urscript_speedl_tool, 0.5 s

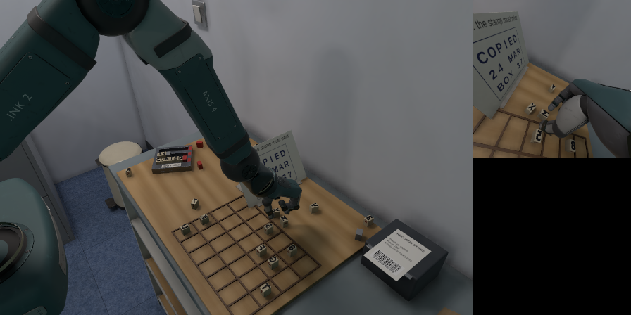R 67 592 592, -9 99 11, 95 5 31, 14, tips 15 26 124, 15 67 126, 7 44 74. Base. Camera 655, -4 58 81, 100 6 0

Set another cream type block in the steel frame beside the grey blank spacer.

speedl(in_tool([0.000, 0.006, 0.006, 0.01, 0.00, 0.00]), a=5)
rq_move(216)
set_thumb([0.000, 0.000, 0.000])
set_index([0.000, 0.000, 0.000])
set_middle([0.000, 0.000, 0.000])
set_base([0.000, 0.000, 0.000])
